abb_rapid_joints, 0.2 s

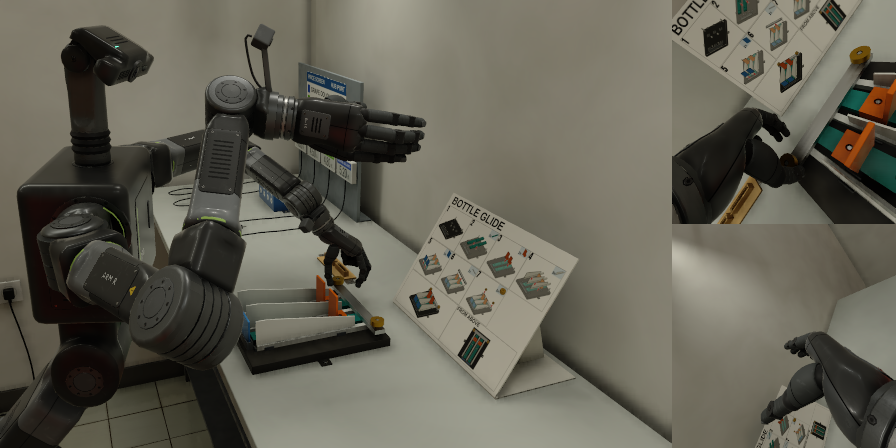R joints 97 58 -44 126 -134 91 -36, 470 -244 547, 83 54 -11, 54 -84 -8, 96, tips 15 -12 123, 21 106 124, 4 106 125, -13 107 122, -28 104 102. L joints 92 59 -108 111 52 -49 58, 492 241 59, 0 0 -100, -98 20 0, 51, tips 22 -11 125, 24 -77 126, 7 -77 125, -10 -41 66, -21 -39 59. Torso joints 314. Base. Camera 275 -1138 721, 13 93 -35, 99 -13 2
T_ROB_R: MoveAbsJ [96.5,58.4,-44.4,126.4,-133.9,91.2,-36.2], vmax, fine, tool0;
T_ROB_R: g_MoveTo 96.0;
T_ROB_R: Set_thumb [15.0,-12.0,123.1];
T_ROB_R: Set_index [21.1,105.7,124.2];
T_ROB_R: Set_middle [4.0,106.3,125.3];
T_ROB_R: Set_ring [-12.5,106.7,121.6];
T_ROB_R: Set_little [-28.2,104.4,102.2];
T_ROB_L: MoveAbsJ [92.1,59.5,-107.8,111.4,51.7,-48.8,57.7], vmax, fine, tool0;
T_ROB_L: g_MoveTo 51.0;
T_ROB_L: Set_thumb [22.2,-11.2,125.0];
T_ROB_L: Set_index [24.2,-77.3,125.6];
T_ROB_L: Set_middle [6.5,-77.0,125.3];
T_ROB_L: Set_ring [-9.6,-40.7,65.6];
T_ROB_L: Set_little [-21.4,-39.0,59.3];
Set_torso [314.3];
Set_base [0.0,0.0,0.0];

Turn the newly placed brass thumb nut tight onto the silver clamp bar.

T_ROB_L: MoveAbsJ [91.8,60.3,-107.4,111.0,51.1,-49.9,59.4], vmax, fine, tool0;
T_ROB_L: g_MoveTo 51.7;
T_ROB_L: Set_thumb [15.2,-11.2,124.0];
T_ROB_L: Set_index [24.1,-77.4,125.6];
T_ROB_L: Set_ring [-10.0,-41.0,65.1];
T_ROB_L: Set_little [-21.2,-39.0,59.4];
Set_base [0.1,-0.1,0.0];
